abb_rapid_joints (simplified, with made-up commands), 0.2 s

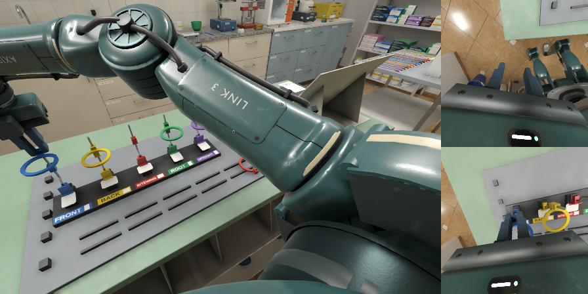R joints 110 -8 -119 41 -63 79 54, 614 16 183, 21 -4 -98, -17 -99 0, 11. L joints 119 66 -93 118 112 -105 25, 360 280 249, 0 0 -100, -50 -87 0, 40. Torso joints 367. Base. Head -43 40. Camera 91 -58 465, 56 -52 -64, -68 -73 0
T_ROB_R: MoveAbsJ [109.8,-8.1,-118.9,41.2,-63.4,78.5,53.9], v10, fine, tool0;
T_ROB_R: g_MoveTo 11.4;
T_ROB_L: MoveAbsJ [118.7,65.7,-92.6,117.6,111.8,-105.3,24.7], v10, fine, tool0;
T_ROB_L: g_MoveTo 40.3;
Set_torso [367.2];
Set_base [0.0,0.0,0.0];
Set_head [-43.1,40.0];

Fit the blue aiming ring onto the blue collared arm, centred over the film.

T_ROB_R: MoveAbsJ [109.9,-8.1,-121.5,42.9,-61.6,76.3,55.1], v80, fine, tool0;
T_ROB_R: g_MoveTo 0.4;
Set_base [0.0,-0.1,0.0];
Set_head [-42.9,40.0];
